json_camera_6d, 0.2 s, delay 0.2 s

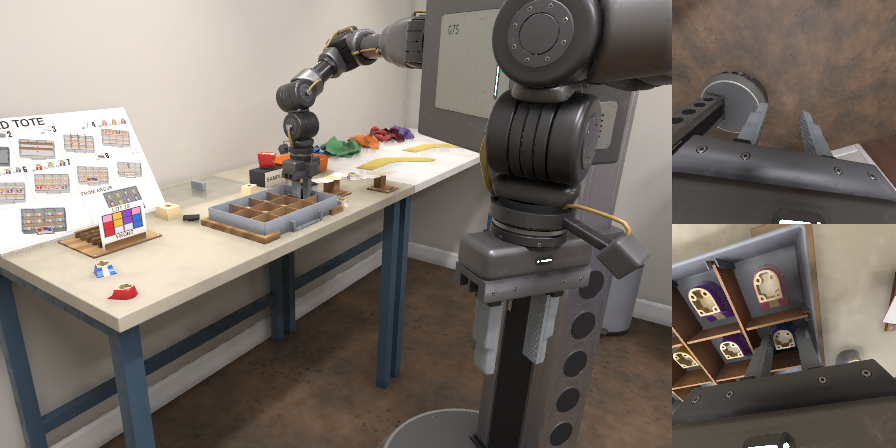R -95 -66 1395, -1 94 33, 59 -26 77, 32. L 167 124 478, -1 94 33, -95 10 -31, 46. Base. Camera 425, 1 -94 -33
{"right": {"position": [-0.095, -0.066, 1.395], "rotation": [-0.810, -0.207, 0.549, 0.587, -0.263, 0.766], "gripper": 0.032}, "left": {"position": [0.167, 0.124, 0.478], "rotation": [0.321, 0.318, -0.892, -0.947, 0.096, -0.306], "gripper": 0.046}, "base": [0.000, 0.000, 0.000]}

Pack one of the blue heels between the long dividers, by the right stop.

{"right": {"position": [-0.096, -0.066, 1.395], "rotation": [-0.809, -0.207, 0.550, 0.587, -0.263, 0.766], "gripper": 0.047}, "left": {"position": [0.167, 0.124, 0.478], "rotation": [0.321, 0.318, -0.892, -0.947, 0.096, -0.306], "gripper": 0.046}, "base": [0.000, 0.000, 0.000]}
